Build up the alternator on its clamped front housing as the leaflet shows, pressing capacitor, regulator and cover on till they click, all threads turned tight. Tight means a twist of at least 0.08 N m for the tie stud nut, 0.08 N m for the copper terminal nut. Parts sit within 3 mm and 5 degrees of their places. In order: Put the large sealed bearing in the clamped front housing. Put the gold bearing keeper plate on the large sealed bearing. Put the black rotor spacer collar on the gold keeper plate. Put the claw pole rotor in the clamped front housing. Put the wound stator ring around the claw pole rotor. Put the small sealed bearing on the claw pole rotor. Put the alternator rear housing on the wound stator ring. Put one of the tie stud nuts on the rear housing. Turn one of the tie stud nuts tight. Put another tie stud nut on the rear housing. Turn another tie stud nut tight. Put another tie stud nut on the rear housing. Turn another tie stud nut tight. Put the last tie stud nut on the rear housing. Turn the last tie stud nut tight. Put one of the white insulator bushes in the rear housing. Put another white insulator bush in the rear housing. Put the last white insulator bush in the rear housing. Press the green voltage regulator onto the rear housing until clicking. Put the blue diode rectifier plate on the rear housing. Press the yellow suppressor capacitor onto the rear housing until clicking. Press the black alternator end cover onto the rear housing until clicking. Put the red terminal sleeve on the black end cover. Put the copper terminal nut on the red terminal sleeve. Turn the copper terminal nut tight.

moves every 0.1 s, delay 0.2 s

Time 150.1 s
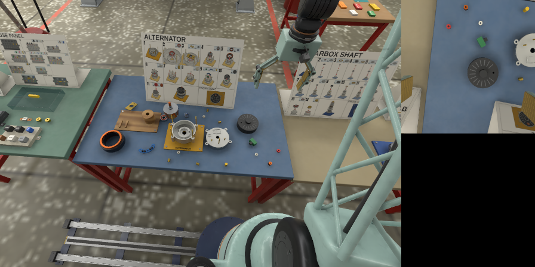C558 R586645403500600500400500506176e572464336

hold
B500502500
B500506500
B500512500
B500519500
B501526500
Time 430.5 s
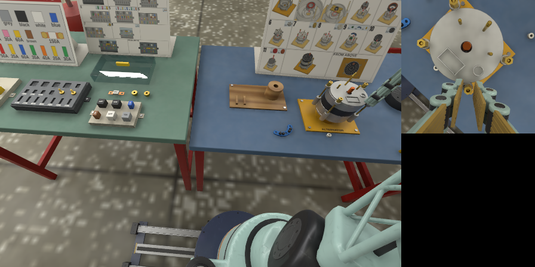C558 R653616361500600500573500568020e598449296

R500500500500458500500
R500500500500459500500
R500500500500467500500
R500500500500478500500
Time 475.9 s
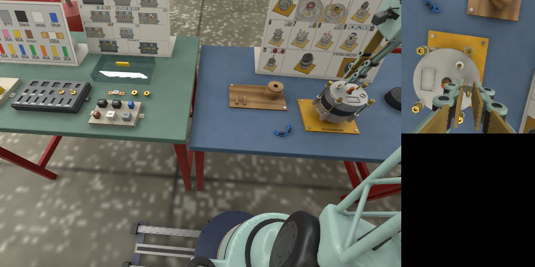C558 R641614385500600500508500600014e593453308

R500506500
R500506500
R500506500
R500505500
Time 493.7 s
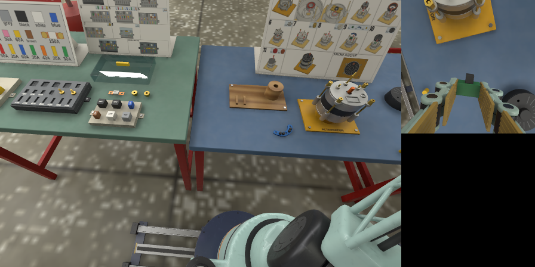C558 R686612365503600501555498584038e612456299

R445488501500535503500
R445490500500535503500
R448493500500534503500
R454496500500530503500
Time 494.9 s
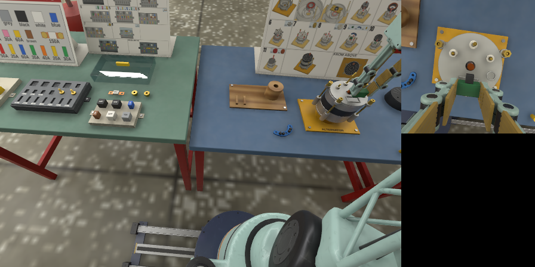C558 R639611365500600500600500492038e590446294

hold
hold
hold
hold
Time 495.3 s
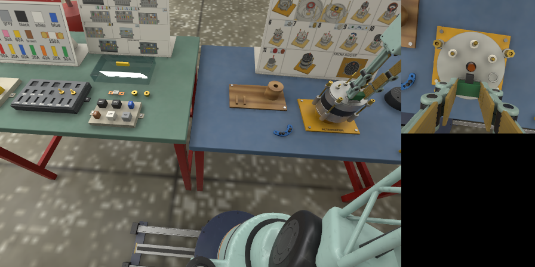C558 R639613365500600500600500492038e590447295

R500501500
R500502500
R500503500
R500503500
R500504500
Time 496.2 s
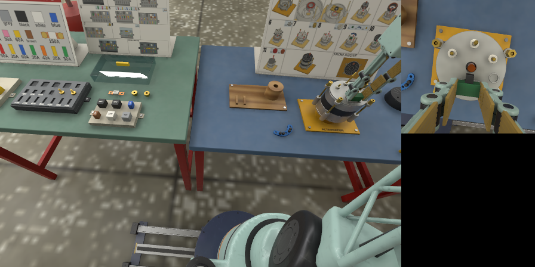C558 R639615365500600500600500492038e591447296

hold
R500501500
R500503500
R500506500
R500508500
R500510500
R500500500
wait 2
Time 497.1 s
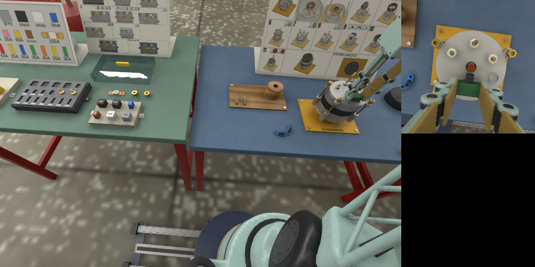C558 R639615365500600500600500492038e591447296

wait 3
R500498500
R500497500
hold
hold
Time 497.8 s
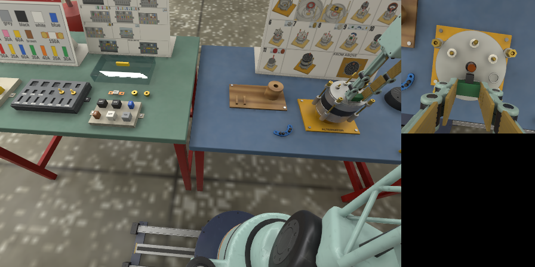C558 R639615365500600500600500492038e591447296

hold
hold
hold
R500500500500500500500
hold
hold
hold
R500499500500500500511
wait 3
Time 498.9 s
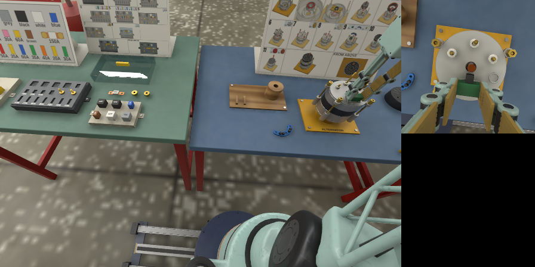C558 R639615365500600500600500492038e591447296

hold
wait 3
R500493500
R500484500
R498474500501499500500
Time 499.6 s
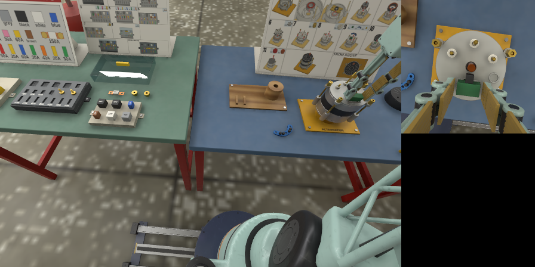C558 R639615365500600500600500492050e591447295

R496471499500496500488
R490473497500489500500
R484480496499481500500
R476489494499472500500
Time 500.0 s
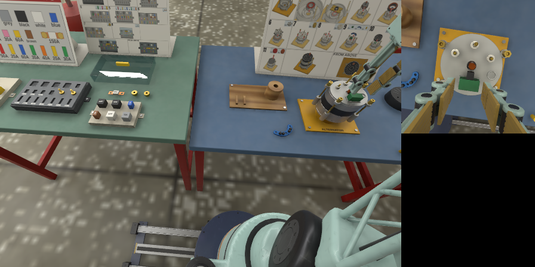C558 R638604364500600501600500497042e585443288

R470498493499466500500
R467506491499462501500
R466511491499460501500
R467517491500460501500
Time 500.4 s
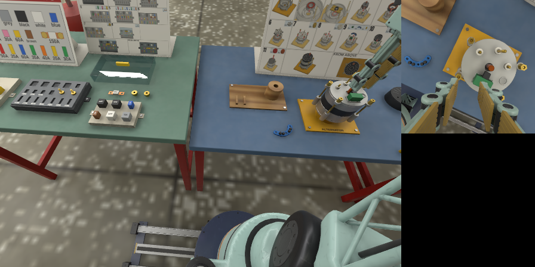C558 R628600362501600500592499538038e578441284

R467520491500460501500
R467525491500461501500
R466529491499461502500
R466532491499461502500
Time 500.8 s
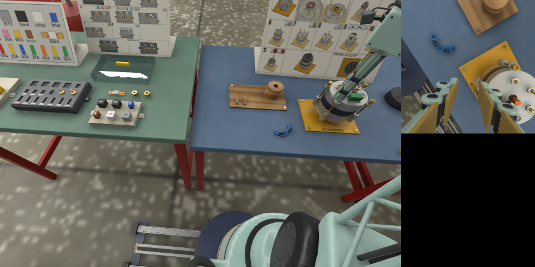C558 R614608358502600500555499583038e574440284

R467536492500461502500
R469539491500463501500
R472541492500467501500
R476540494500473502500
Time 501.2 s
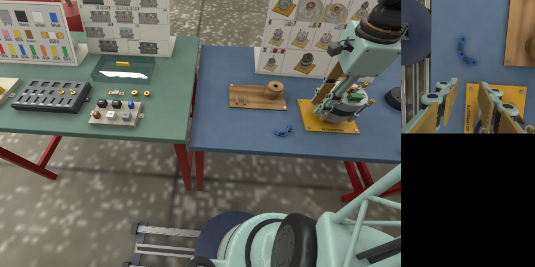C558 R600622354502600499501501600038e572442292

R482538494500479502500
R488535496501485502500
R492530498501491501500
R496521499500496501500
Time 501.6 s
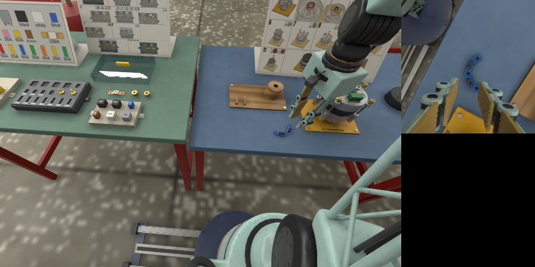C558 R591639352501600499464501593038e574448306

R498513500
R500506499
R500502500501500500500
hold
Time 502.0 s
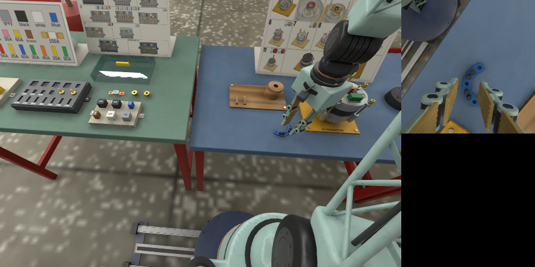C558 R589647351501600499459501591038e576451313

hold
R500505500
R501510499
R501516500500500501500
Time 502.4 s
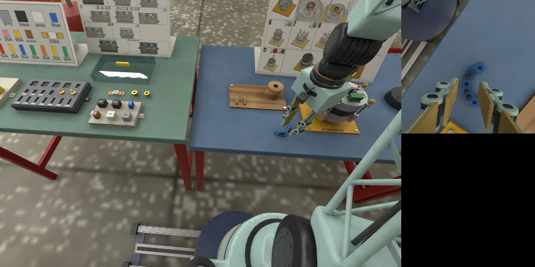C558 R589647351501600500459500591038e576452313

R501517500
R500515500
R500509500
R500504500
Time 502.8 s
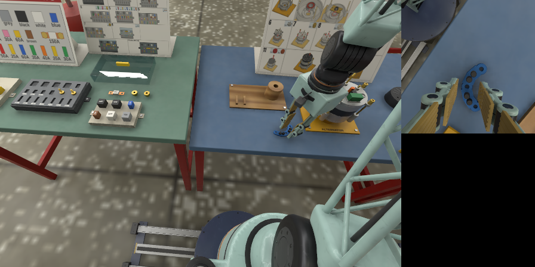C558 R589653351500600500459500591038e579456320

R500503500500500500490
R500503500500500500490
R500502500500500500490
R500503500500500500490
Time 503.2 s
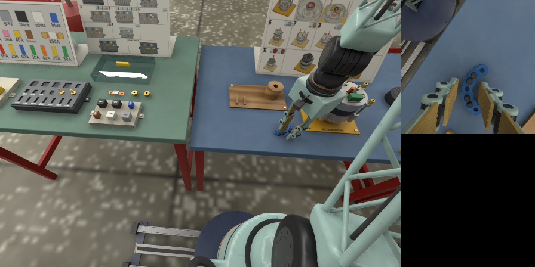C558 R589654351500600500459500591038e579456321

R500502501500500500486
hold
hold
R500502500
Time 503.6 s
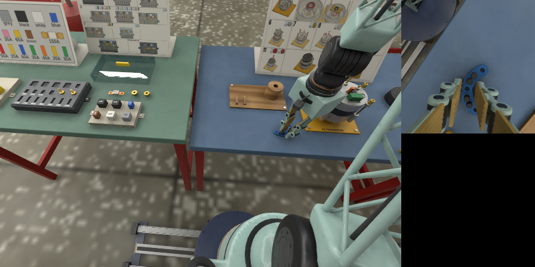C558 R589655351500600500459500591024e579456321

hold
hold
R500496500
R500489500500499500500
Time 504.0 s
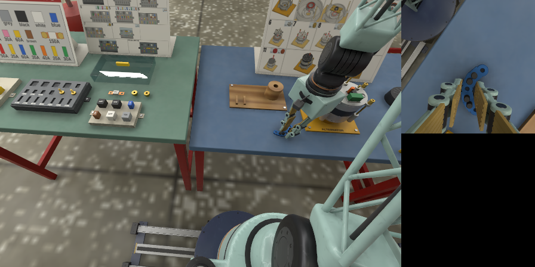C558 R589655351500600500459500591024e579456321

R502476501500496500500
R505466504500492500500
R511458507500485500500
R516455511500477500500
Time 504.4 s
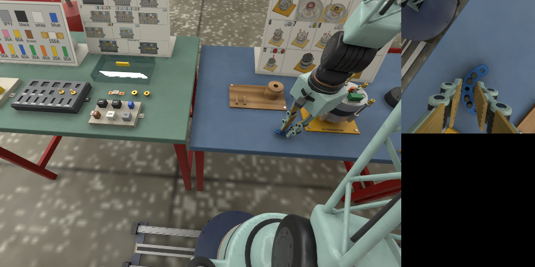C558 R590648351500600500455500589024e577451311

R522454513499470500500
R525455516499465499500
R527459517499462499500
R526462517499462499500
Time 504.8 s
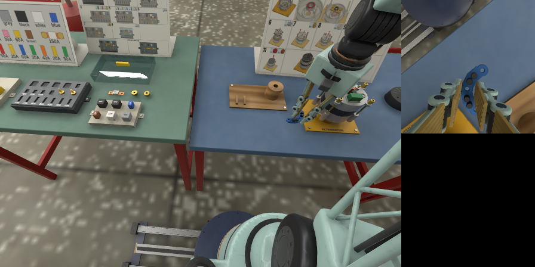C558 R597629356499600501427499568023e575444296

R526466517500462499500
R526469516500462499500
R527471516500462499500
R527473517500462499500
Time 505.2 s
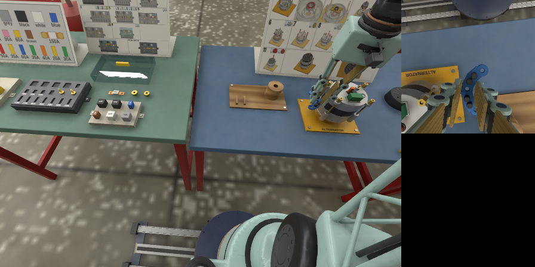C558 R607614363499600500402499519023e575442290

R527475517500462499500
R527477517500462498500
R527479517500462499500
R526481517501463499500
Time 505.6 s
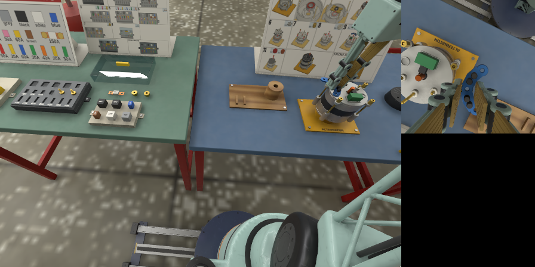C558 R618602370499600500407499464023e578442289

R526484517501463499500
R526487516501462499500
R525492516500464499500
R524496515500467499500
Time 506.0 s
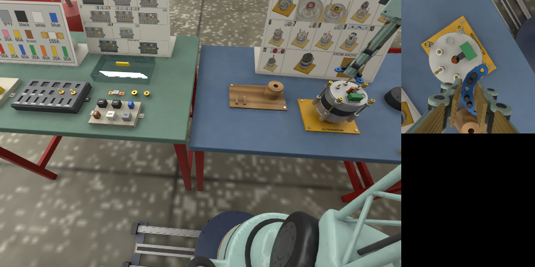C558 R629594377499600500439500420023e582444292

R520503513500471498500
R516510510501476498500
R510517507501484499500
R507520504501491499500
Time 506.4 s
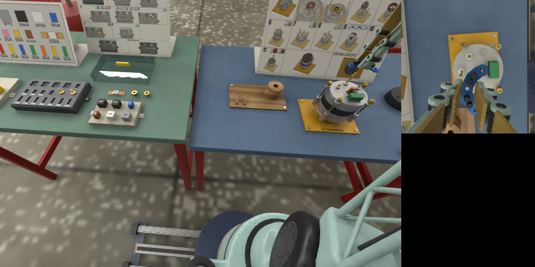C558 R638594383500600499482499402023e587447298

R503517502501496499500
R501512500
hold
hold
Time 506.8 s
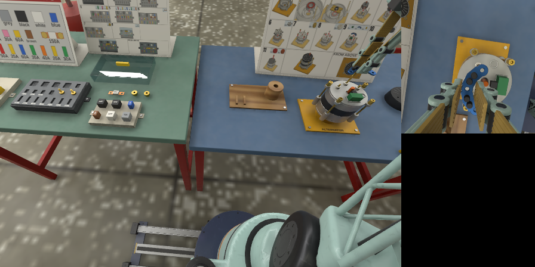C558 R641601384500600500494500400023e590449302

hold
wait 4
R500501500
R500502501500500501500
R500503501
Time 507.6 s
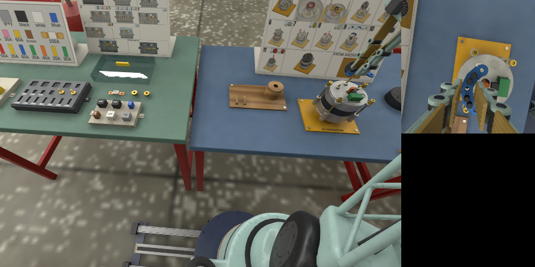C558 R641602384501600500494500400023e590449302

R500504500
R500505500
R500506500
R500506500
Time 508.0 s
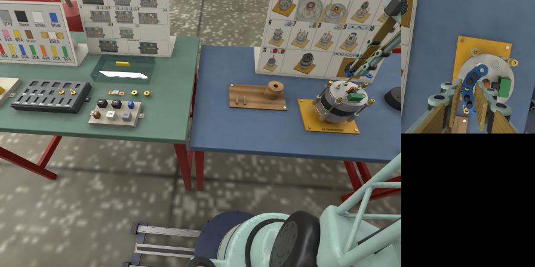C558 R641603384500600500494500400023e591450303

R500506500
R500506500
R500506500
R500505500
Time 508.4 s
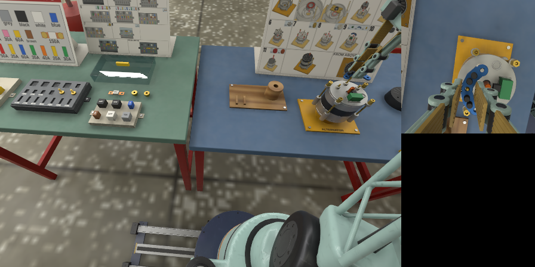C558 R641606384500600500494500400023e591450304

R500505500
R500505500
R500506500
R500505500
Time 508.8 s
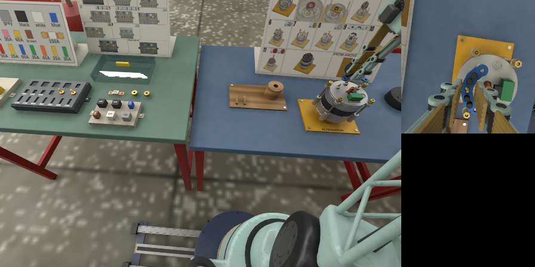C558 R641608384500600500494500400023e592451305

R500505500
R500505500
R500506500
R500506500
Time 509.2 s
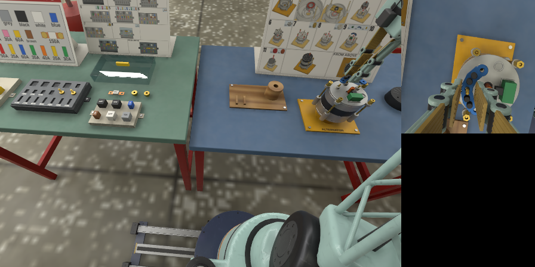C558 R641611384500600500494500400023e593452306

R500505500
R500505500
R500506500
R500506500
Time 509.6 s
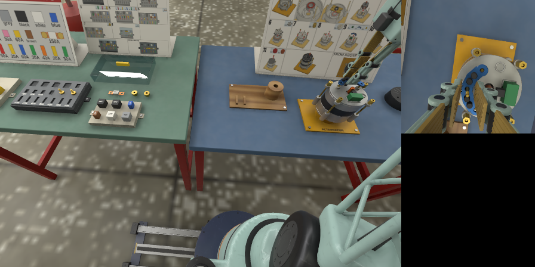C558 R641613384500600500494500400023e593453307

R500505500
R500504500
hold
hold
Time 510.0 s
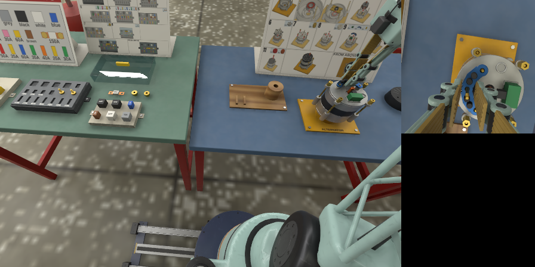C558 R641615384500600500494500400023e594453308

R500501500500500500510
R500501500500500500508
hold
hold
hold
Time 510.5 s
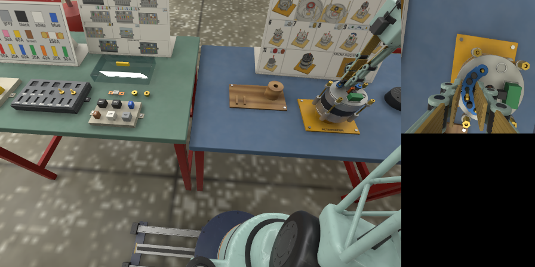C558 R641616384500600500494500400028e594453309

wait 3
R500495499
R500488499
R501476500
R504470501500500500495
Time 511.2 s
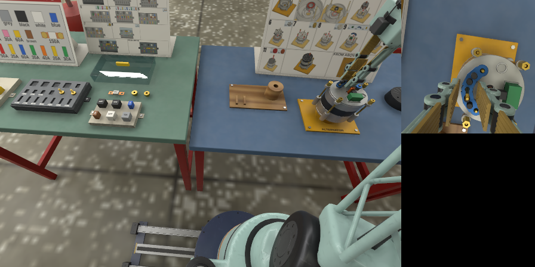C558 R641614384500600500494500400032e593452307

R514470499
R526475498500501500500
R541484495499502501500
R552492490499503501500
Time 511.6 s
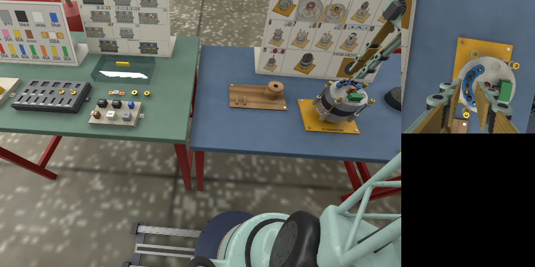C558 R644603384500600501494501400027e593450302

R559503484500503500500
R558510478500504499500
R555516471500504498500
R551523466499504498500
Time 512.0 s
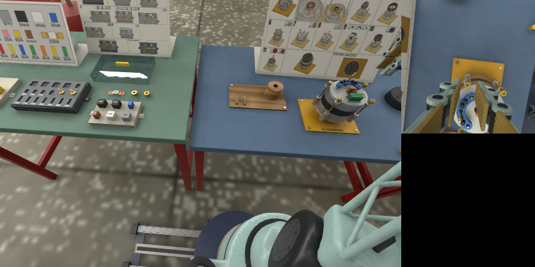C558 R668601378498600501489500401027e605454302

R544527459499504498500
R537530455499504498500
R530533451500503498500
R524534450500503498500
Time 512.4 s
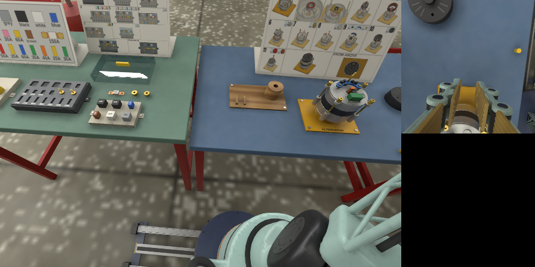C558 R685610364498600500484500401027e617457298

R518538450499503498500
R513540452498503498500
R508540457
R505538465499502498500
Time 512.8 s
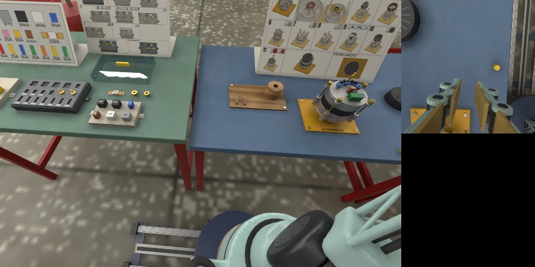C558 R695624344498600501480501402027e627460293

R502534475
R501529485
R500521492
R500513497
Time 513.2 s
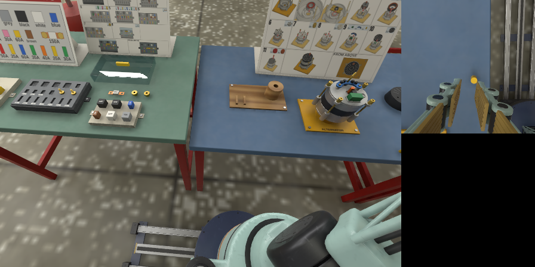C558 R697639331499600501477501403027e634464292

R500506499
hold
hold
hold
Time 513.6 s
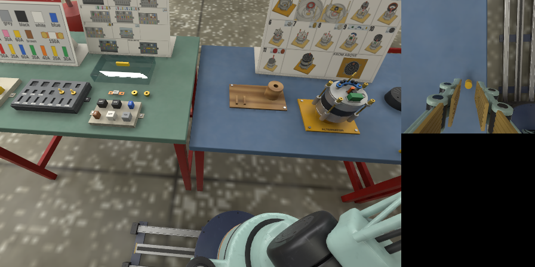C558 R697644330500600500477500403027e636466293

R500504500
R500509500499501500500
R500514500
R500516500
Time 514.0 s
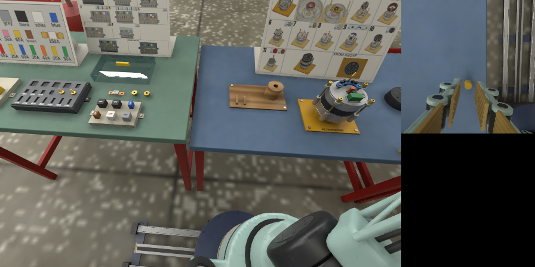C558 R697646330500600500477500403027e637466294

R500513500
R500508500500500500473
R500503500
hold
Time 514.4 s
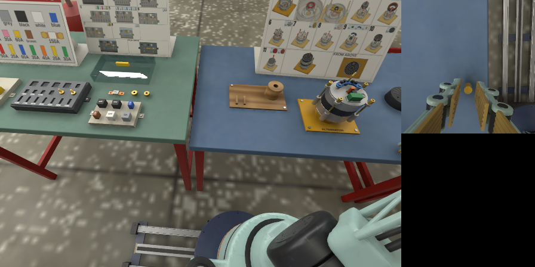C558 R697651330500600499477499403027e640469296

hold
hold
hold
hold
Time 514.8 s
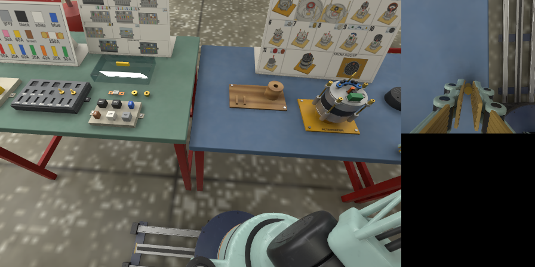C558 R697652330500600499477499403012e640469296

hold
R500494500
R500487501
R500475505500501500500
R500467511500503500500
R499460523500507501500
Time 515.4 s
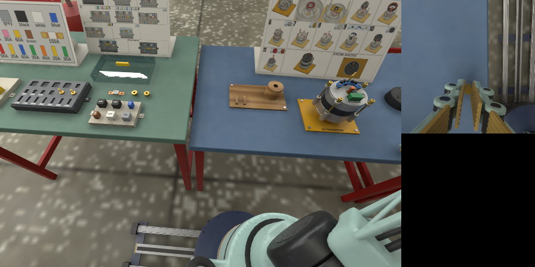C558 R697648330500600500476500403012e637467294

R498459536500511501500
R494461546499515501500
R488465551500518500500
R479468551500521500500
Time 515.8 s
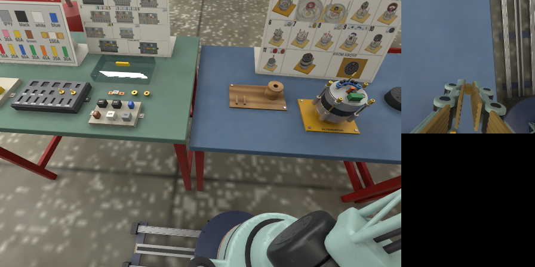C558 R696631341500600499465499406012e628462296

R470471548501523500500
R460475541501524501500
R451478533501523501500
R446483523502522501500
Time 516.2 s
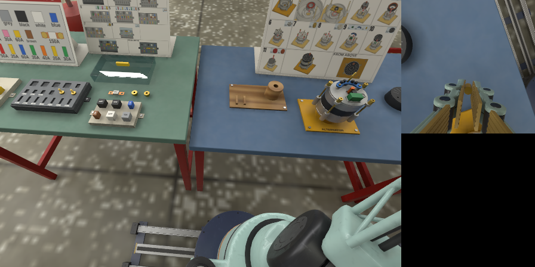C558 R687618361501600498438499422012e616458302

R445486515501520502500
R449490508501516503500
R455493504501513503500
R464498500500510503500
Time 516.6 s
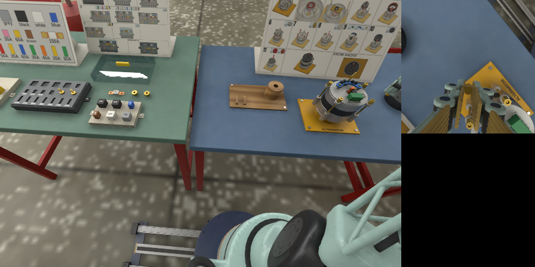C558 R665611370502600499417501444012e602452300

R473500499500508502500
R485505499
R494507499500502502500
R500507499
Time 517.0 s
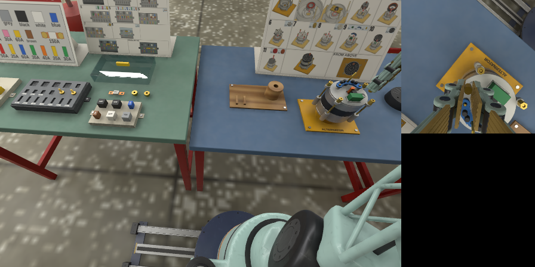C558 R652610370501600499410501456012e596450299

hold
R500500500
hold
hold
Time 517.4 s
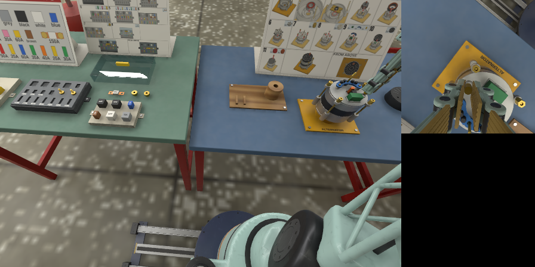C558 R651612370499600499410499457012e597450299

hold
hold
R499501500
R499502500499500500500
R499503500
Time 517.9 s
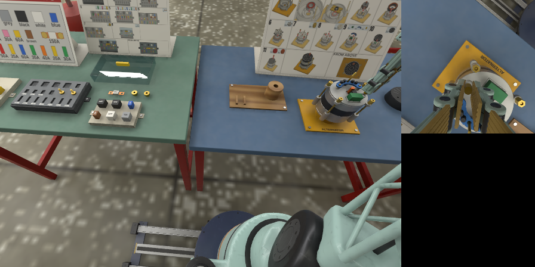C558 R651612370499600499410499457012e597450300

R500504500499500499500
R500505499
R500506500
R501505500
